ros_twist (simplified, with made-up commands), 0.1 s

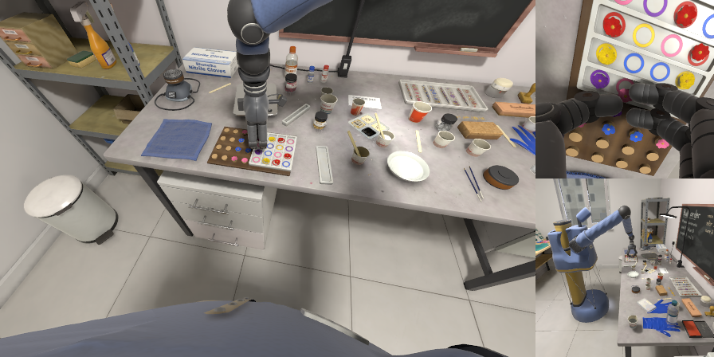R 640 147 32, 1 0 -100, -97 -25 -1, 5, tips 0 -14 158, 15 14 160, -15 13 159. Base. Head 11 53. Camera 128 12 528, 59 12 -80, 19 -98 0

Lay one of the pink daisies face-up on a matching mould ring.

twist: {linear: {x: -0.004, y: -0.001, z: -0.039}, angular: {x: 0.00, y: 0.00, z: 0.00}}
gripper: {position: 0.005}
thumb: {thumb_x: 0.000, thumb_y: -0.012, thumb_z: 0.001}
index: {index_x: 0.000, index_y: 0.000, index_z: 0.000}
middle: {middle_x: 0.000, middle_y: 0.000, middle_z: 0.000}
cmd_vel: {linear: {x: 0.000, y: 0.000}, angular: {z: 0.00}}
head: {pan: 0.00, tilt: 0.00}
